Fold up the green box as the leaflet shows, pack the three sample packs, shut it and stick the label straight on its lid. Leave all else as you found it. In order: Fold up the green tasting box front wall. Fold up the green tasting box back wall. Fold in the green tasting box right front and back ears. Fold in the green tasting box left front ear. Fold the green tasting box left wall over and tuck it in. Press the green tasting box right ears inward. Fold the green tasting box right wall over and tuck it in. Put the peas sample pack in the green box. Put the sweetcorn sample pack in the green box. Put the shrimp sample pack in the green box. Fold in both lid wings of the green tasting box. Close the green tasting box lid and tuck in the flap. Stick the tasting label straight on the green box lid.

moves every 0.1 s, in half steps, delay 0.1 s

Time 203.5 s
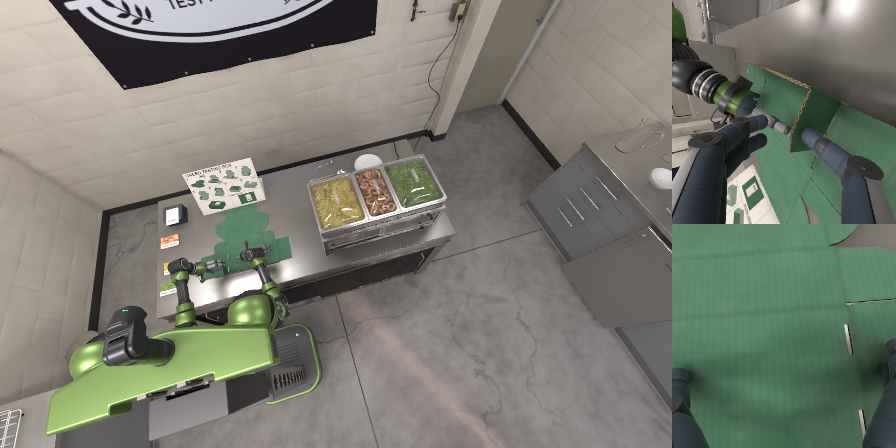C563 R348890403490588547597497525126t500397627i512602629m488602628e410826307 L315868375576557532446582481037t500528646i512474647m488474647e308826279

L480504494498496497500
L442506479493488493500t500499500
L424512460490482487500
L419518453487482487500
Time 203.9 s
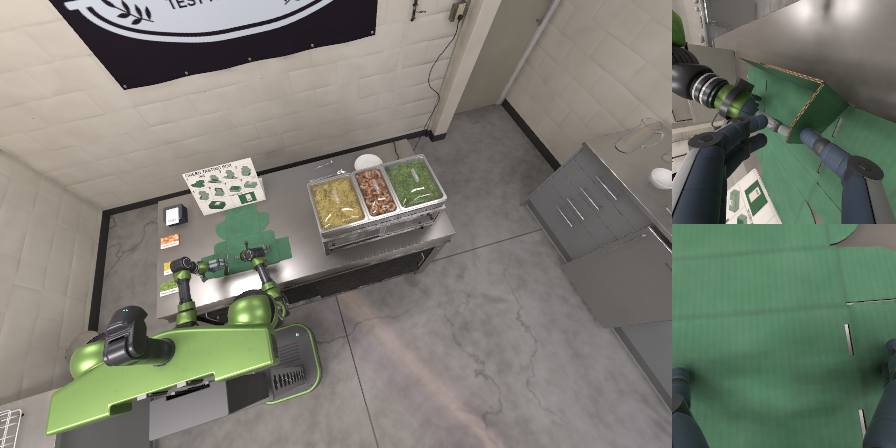C563 R348890403490588547597497525126t500397627i512602629m488602628e410826307 L316868376576557531446582482035t500527645i512474647m488474647e308826279

L411516489490484492500
L400510540492488498500t500501501
L405514594496490505500
L420524625498490508500t500501500
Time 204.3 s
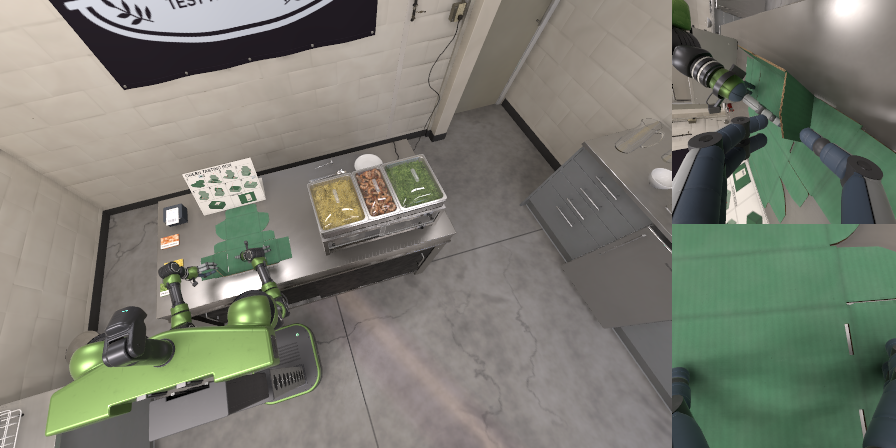C563 R348890403490588547597497525126t500397627i512602629m488602628e410826307 L300870372576554536454584471035t500526645i512474647m488474647e303825280

L435532639499488510500
L447534643500488512500
L455532636501486513500
L463528622501486513500
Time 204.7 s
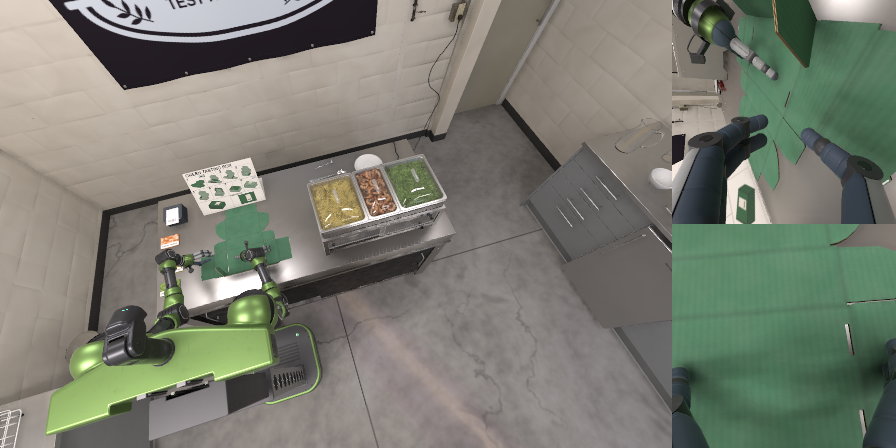C563 R348890403490588547597497525126t500397627i512602629m488603628e410826307 L287875394571558540452582468036t500527645i512474647m488474647e293814301

L476518583502490511500
Rm500486510
Rt500510508 L498504515
hold
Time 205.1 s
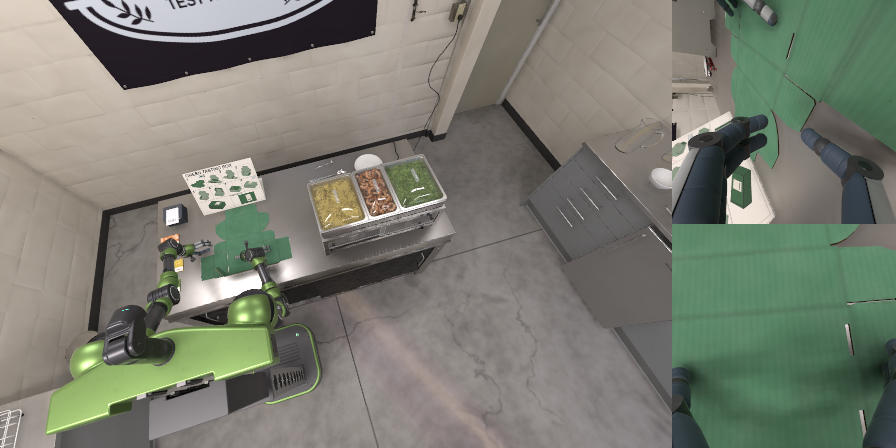C563 R348890403490588546597497525126t500397627i512602629m488603628e410826307 L282878409566561544450579465036t500527645i512474647m488474647e287800317

hold
hold
L504506502
L505512504
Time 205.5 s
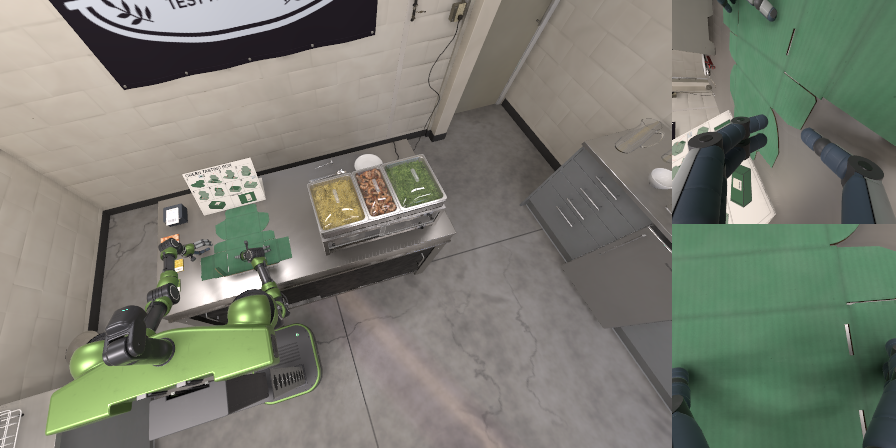C563 R348890403490588547597497525126t500397626i512602629m488603628e410826307 L282878410565561545449579465036t500527645i512474647m488474647e287800318

Rm500485510 L508516505
L509518506
L510520505
Rt500511509 L512518504
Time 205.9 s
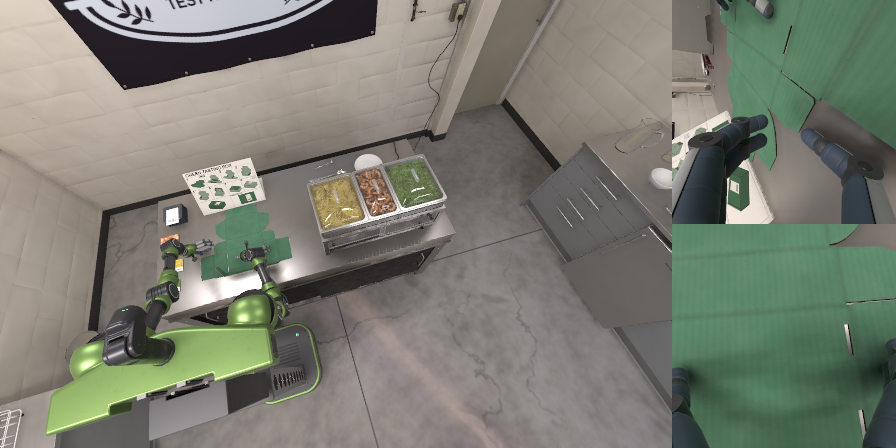C563 R348890403491588547597497525126t500397626i512602629m488602628e410826307 L283881410565561545449579465036t500527645i512474647m488474647e287798319

L513512506
L518508506
L518504506
Rt500512510 L519504505t500501501
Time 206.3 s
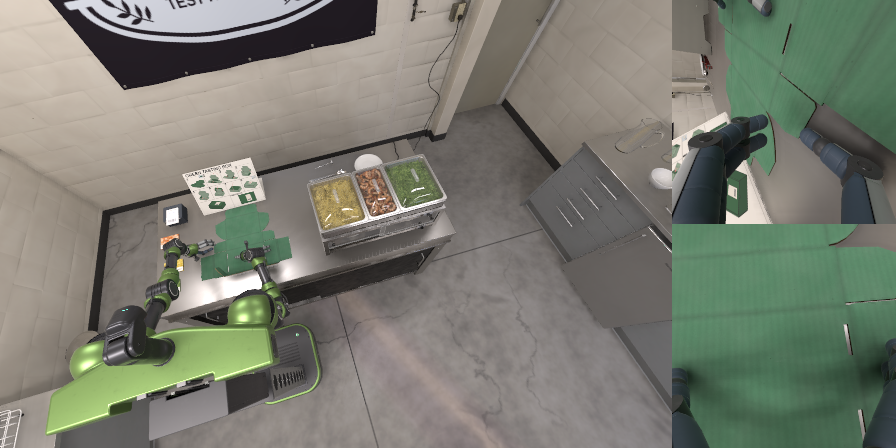C563 R348890403491588547597497525126t500396626i512602629m488602629e410826307 L285882411565561545449579465035t500526645i512474647m488474647e287796321

hold
Rt500513510 L511502503t500501501
L511496503t500501501
Rm500486510 L511486503
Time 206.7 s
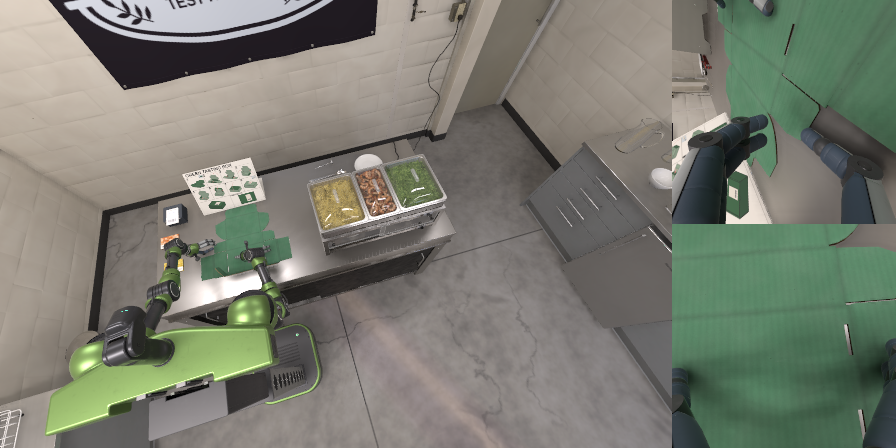C563 R348890403491588547597497525126t500396626i512602629m488602629e410826307 L286882411565562545449579465036t500527645i512474647m488474647e288797321

L514476503
Rm500486510 L515466502
L521456503t500496499
Rt500512509 L532448506t500494499
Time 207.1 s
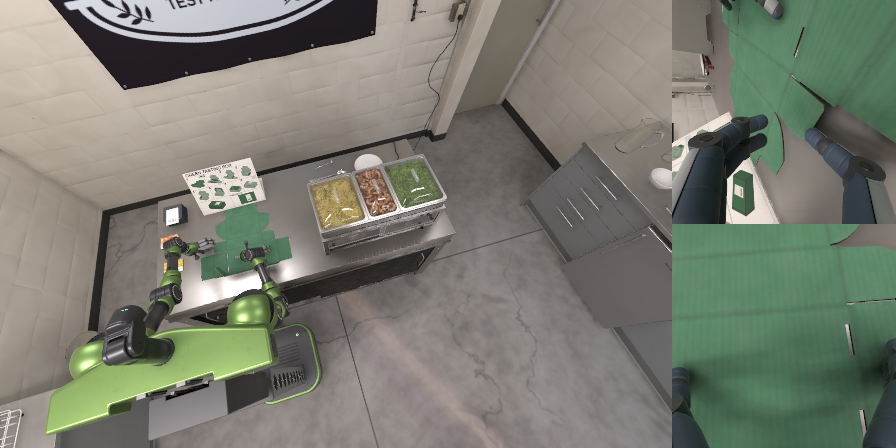C563 R348890403490588546597497526126t500397627i512602629m488603628e410826307 L286878412564562545448578465041t500532647i512474647m488474647e290801318

L546444509t500493499
L554446511t500493499
Rm500485511 L547464511t500494499
L528486506
